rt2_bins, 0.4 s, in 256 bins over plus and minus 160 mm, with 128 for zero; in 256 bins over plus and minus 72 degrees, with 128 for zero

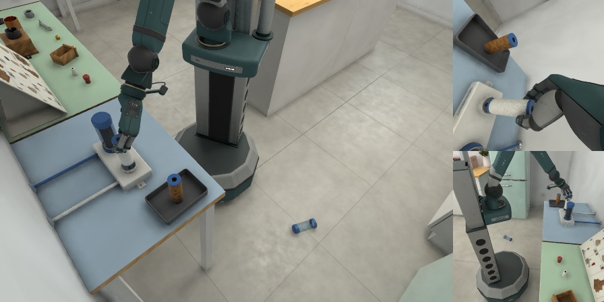R 628 -65 954, 27 -46 -85, 87 50 0, 29, tips 15 23 124, 21 68 126, 4 66 125. Base. Camera 1016 343 1566, -60 -15 -78, -32 95 6

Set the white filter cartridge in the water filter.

0 128 128 109 128 128 128 217 128 128 128 128 128 128 128 128 128 128 128 128
